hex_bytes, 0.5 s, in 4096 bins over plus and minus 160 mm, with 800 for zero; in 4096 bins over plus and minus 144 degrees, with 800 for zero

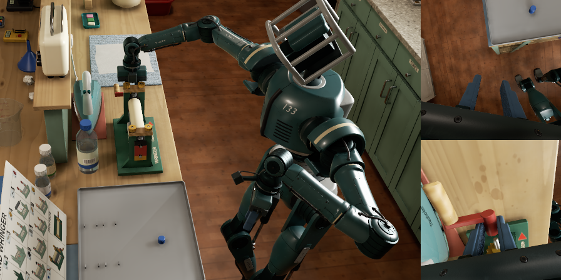R -190 1343 1798, 2 99 -15, 98 1 18, 21. L 210 1159 1019, -24 96 -12, 17 16 97, 34. Base. Camera 2286, 6 65 76, 100 -9 0

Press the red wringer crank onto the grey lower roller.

7B27FF808807806808EA3800800800800800800B13800800800
